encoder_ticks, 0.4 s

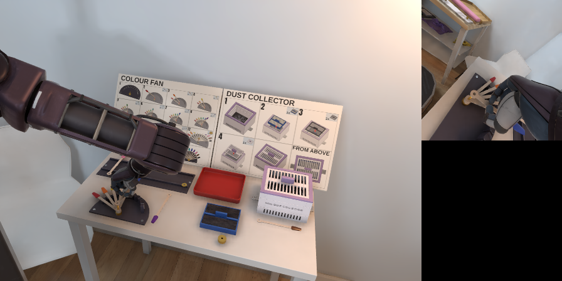R joints -54 47 23 93 104 -37 -75, 192 -415 46, -1 3 -100, 88 47 0, 0, tips 15 29 91, 16 45 92, 5 36 54, -9 34 49, -17 32 46. Torso joints 811. Base. Camera -502 -142 722, 63 -56 -55, -64 -76 5
1429,2587,2305,3111,3231,1628,1198,0,15,29,91,16,45,92,5,36,54,-9,34,49,-17,32,46,811,0,0,2048

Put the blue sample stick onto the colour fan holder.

1440,2593,2293,3096,3234,1619,1208,1,16,34,88,17,41,90,5,36,54,-8,34,49,-16,32,46,811,0,0,2048
